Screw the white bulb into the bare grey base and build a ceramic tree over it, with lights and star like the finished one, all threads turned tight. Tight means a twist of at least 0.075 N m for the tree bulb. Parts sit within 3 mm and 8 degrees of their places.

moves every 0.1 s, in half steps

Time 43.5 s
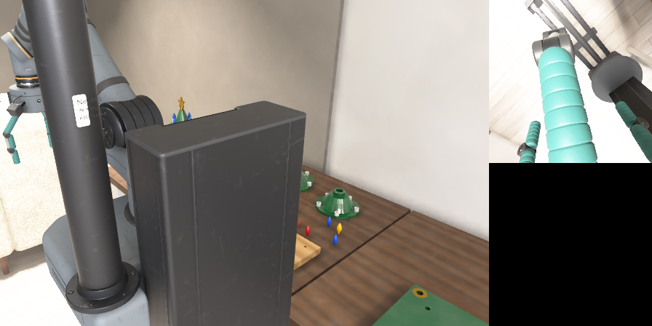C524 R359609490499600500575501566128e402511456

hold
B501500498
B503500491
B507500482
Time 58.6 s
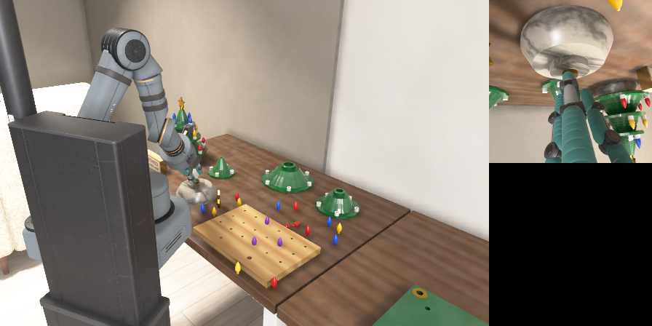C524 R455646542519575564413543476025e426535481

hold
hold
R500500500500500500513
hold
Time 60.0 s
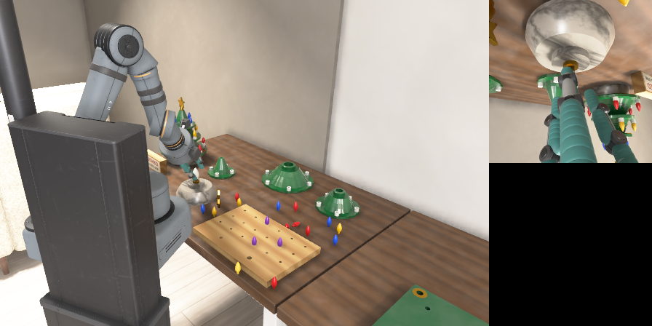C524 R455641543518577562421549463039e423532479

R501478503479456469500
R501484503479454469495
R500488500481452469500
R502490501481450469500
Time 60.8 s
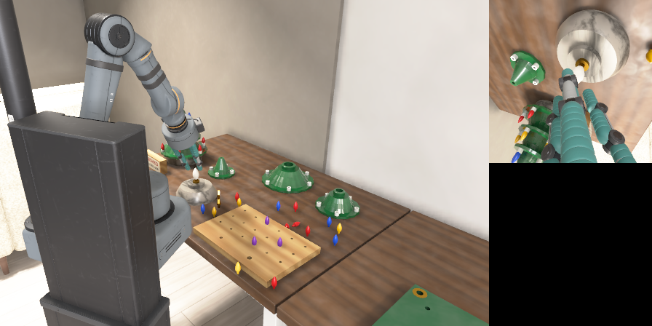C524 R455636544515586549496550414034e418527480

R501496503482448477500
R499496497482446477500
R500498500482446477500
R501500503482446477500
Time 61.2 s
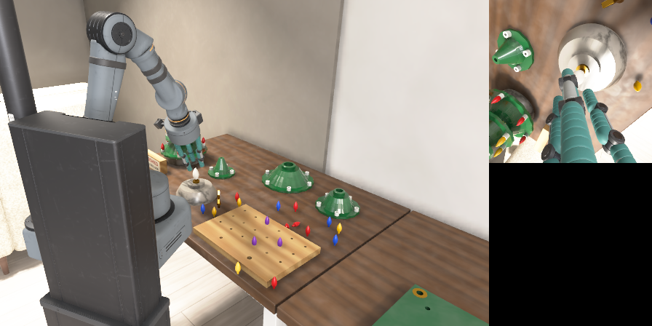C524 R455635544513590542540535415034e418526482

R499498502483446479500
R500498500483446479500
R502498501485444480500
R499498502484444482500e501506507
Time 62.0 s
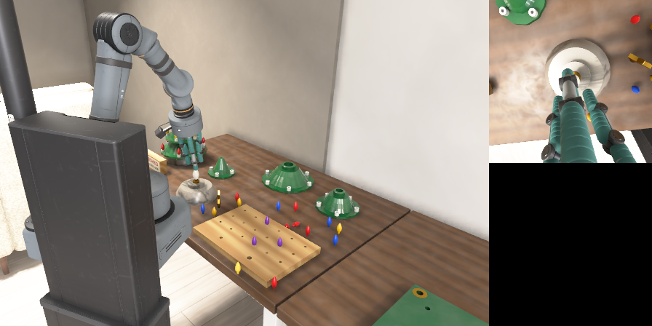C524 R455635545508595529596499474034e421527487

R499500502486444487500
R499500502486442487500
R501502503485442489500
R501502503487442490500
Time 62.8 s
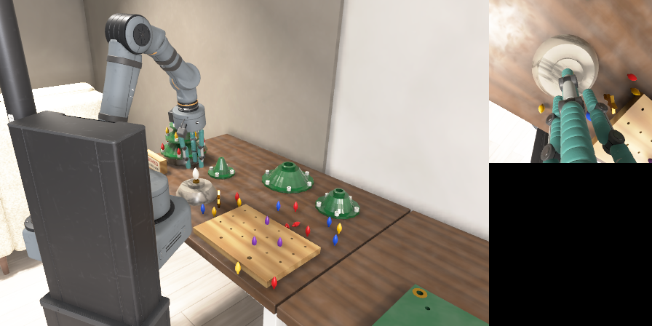C524 R455635545504599514579488560034e425528494

R501502503489442495500
R501502503488442497500
R499502502487440499500
R501502503489440500500
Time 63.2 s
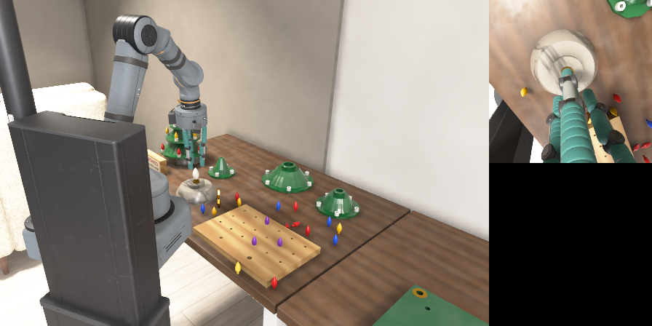C524 R455636546502600506544493590034e428529499

R502504501491442500500
R500504500491446500500
R499504502493460501500
R499502502497476501500
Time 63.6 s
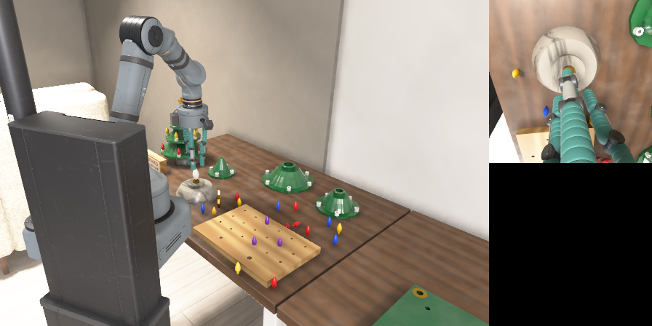C524 R455637546500600501510499599034e431529503

R500502500499488502500
hold
hold
hold
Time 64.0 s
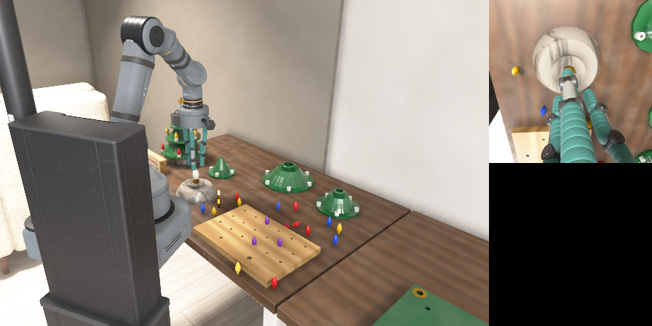C524 R455637546500600501507499600034e431529503

R500512500
R501526503501500498500
R499536502
R500538500
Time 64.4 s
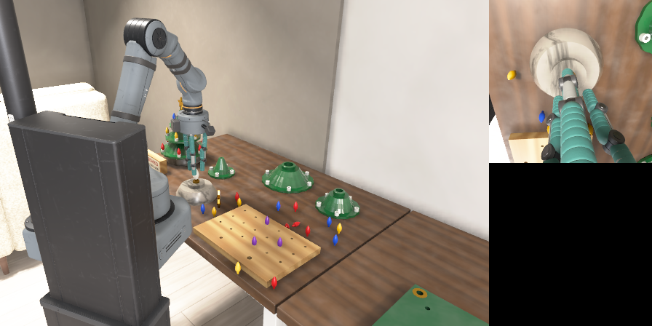C524 R455643546500600501507499600034e432531505

R500532500
R500522500
R500512500
hold
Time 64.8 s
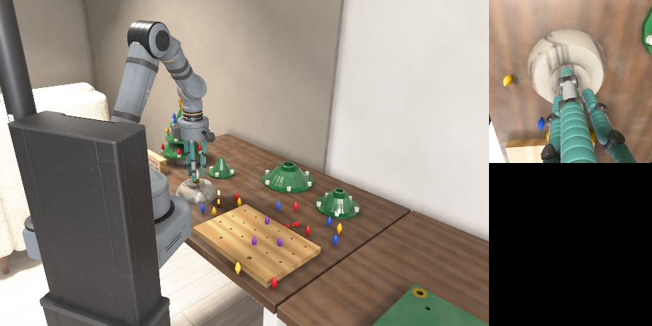C524 R455647546500600501507499600034e434533508

hold
R500500500500500500481
hold
hold
hold
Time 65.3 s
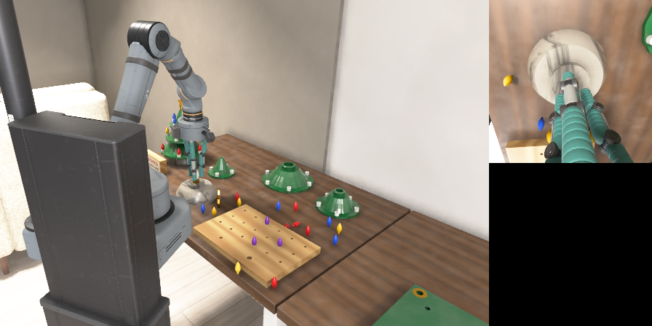C524 R455647546500600501507499600022e434533508

hold
hold
hold
hold
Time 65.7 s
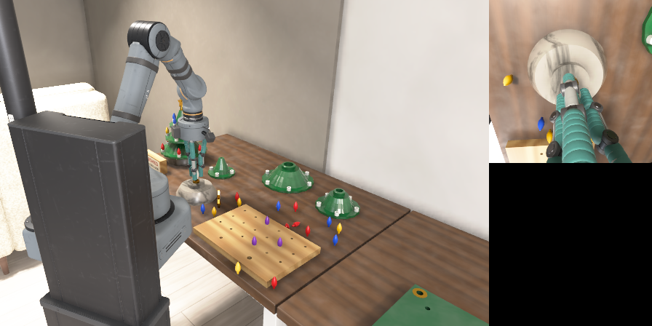C524 R455647546500600501507499600020e434533508

R500500500500544500500
R500500500500588500500
R500500500500602500500e491508496
R500500500500602500500
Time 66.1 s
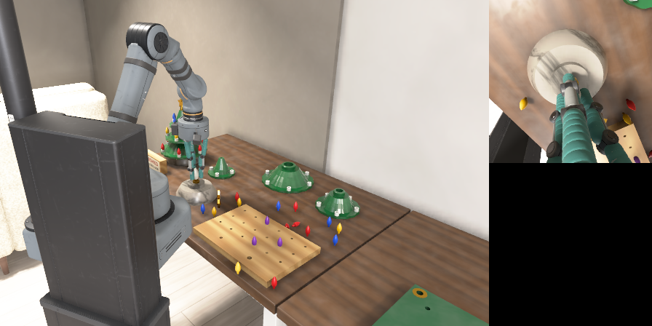C524 R455647546500600500563500578020e433534508

R500500500502604501500
R500500500502604501500
R500500500500604500500
R500500500500604500500
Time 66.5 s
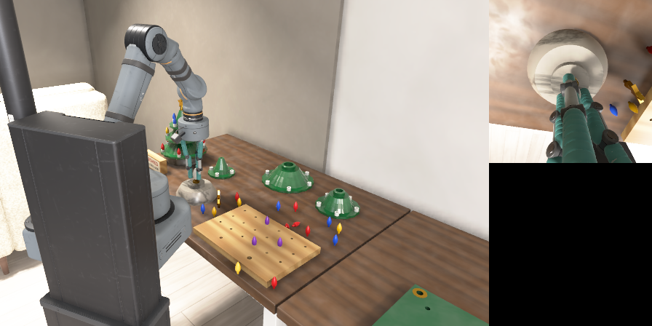C524 R455647546500600501600500510020e432535508

R500500500500604500500
R500500500500604500500
R500500500500604500500
R500500500500604500500
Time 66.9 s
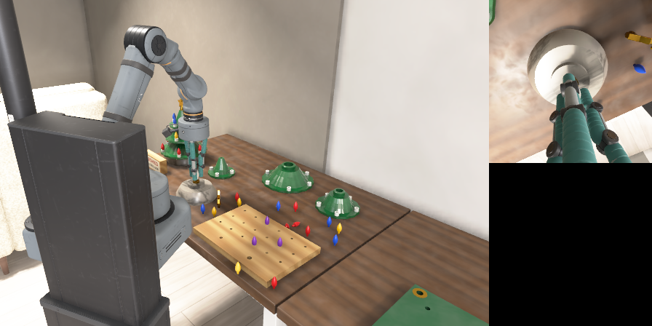C524 R455647546500600500577500436020e432535507

R500500500500602500500
R500500500502604501500e494508493
R500500500500604500500
R500500500500604500500
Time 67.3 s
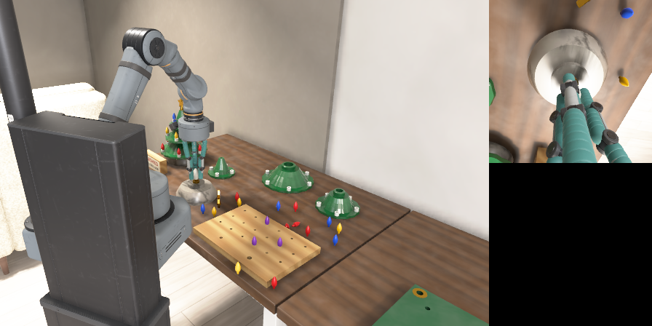C524 R455647546500600501509501400020e431537507

R500500500500604500500
R500500500500604500500
R500500500500602500500
R500500500500604500500
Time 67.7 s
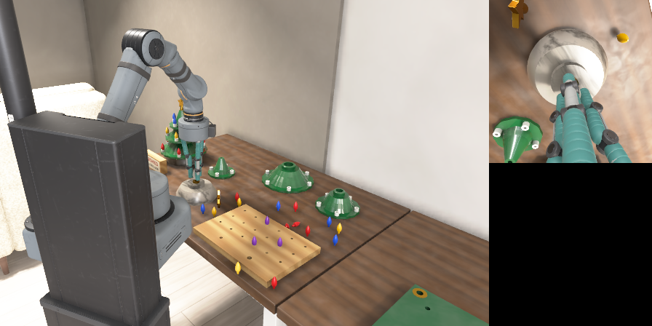C524 R455648546500600501436501423020e430537506

R500500500500604500500
R500500500500604500500
R500500500500604500500
R500500500500602500500e495508496
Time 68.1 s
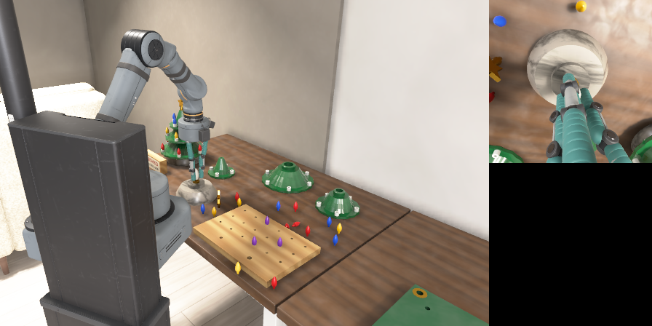C524 R455648546500600501400500492020e430538506

R500500500500602500500
R500500500500596500500
R500500500500560500500
R500500500500522500500
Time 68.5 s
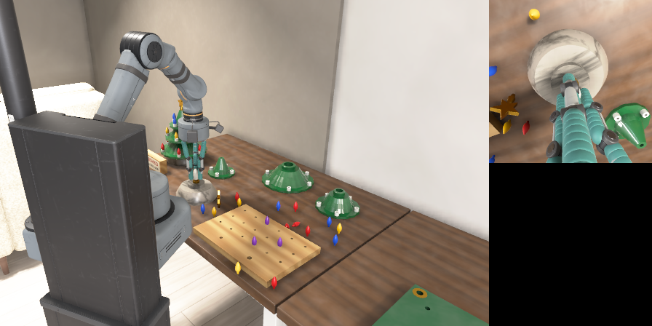C524 R455648546500600501411500546020e429539505

hold
hold
R500500500500502500510
R500500500500498500509
R500500500500460500500
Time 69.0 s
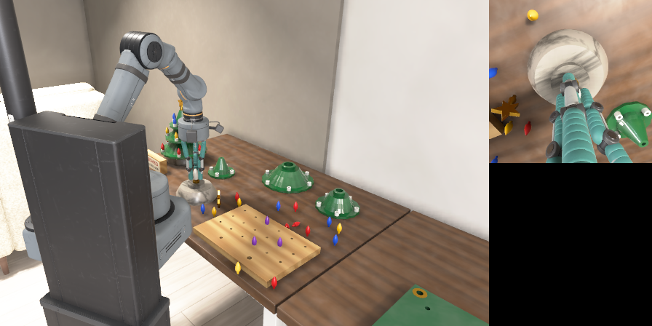C524 R455648546500600501411500546025e429539505

R500500500500416500500
R500500500500396500500
R500500500500392500500
R500500500500390500500e500502500
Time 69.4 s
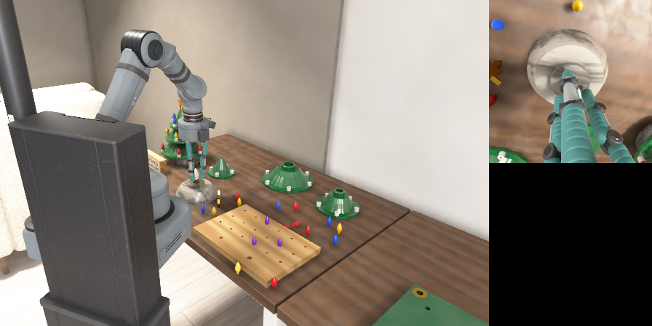C524 R455648546500600501403500477029e430538506

R500500500500390500500
R500500500500392500500
R502500501500392500500
R500502500500392500500
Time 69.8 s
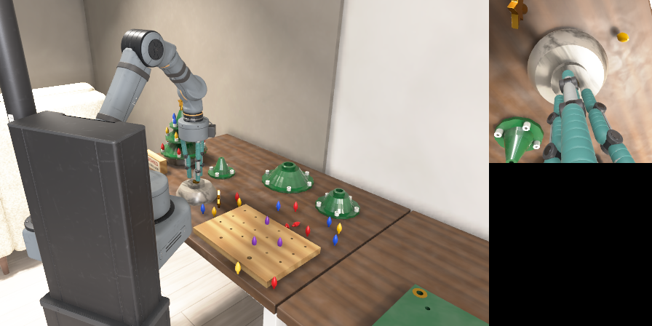C524 R455648546500600501451501413029e430538506

R498500499500392500500
R498500499500392500500
R501500503500392500500
R500500500500392500500
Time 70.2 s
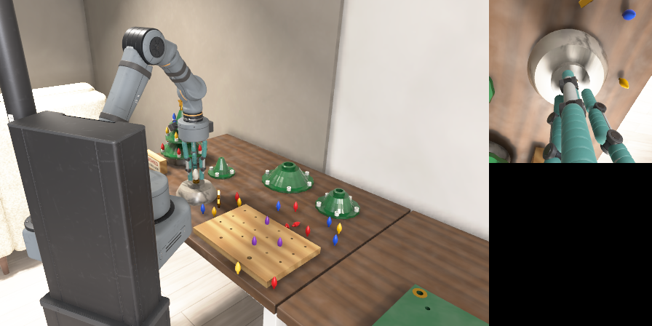C524 R455648546500600501521501402029e431536507

R500500500500392500500
R500500500500392500500e500502500
R500500500498390499500
R498500499498390499500
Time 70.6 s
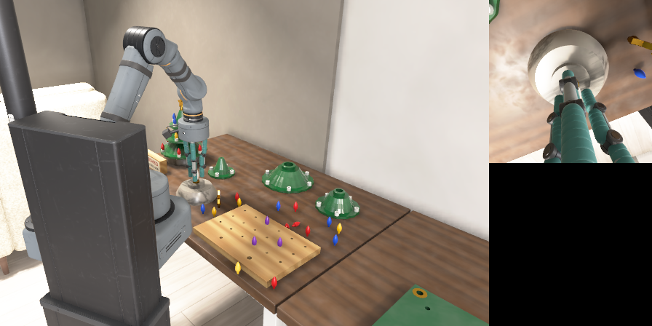C524 R455648546500600501591500459029e431536507

R500500500500392500500
R502500501500392500500
R500500500500392500500
R500500500500392500500
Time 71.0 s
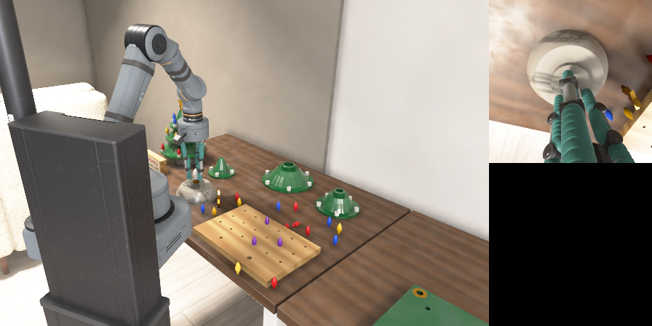C524 R455648546500600501592499539029e432534508

R500500500498392499500
R500500500498392499500
R500500500500398500483
R500500500500432500500
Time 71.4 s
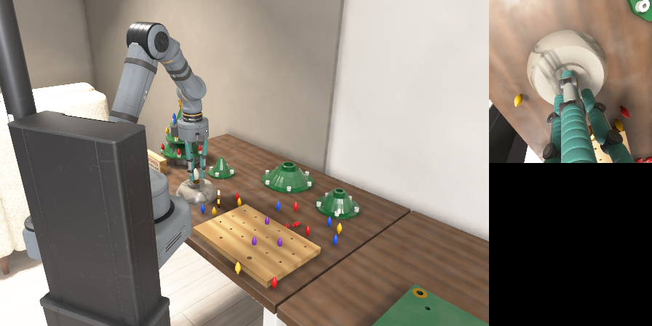C524 R455648546501600501536499593028e433533508

R501500498499480502500
R500500500499538502500e495508498
R500500500500584500500
R500500500501604498500
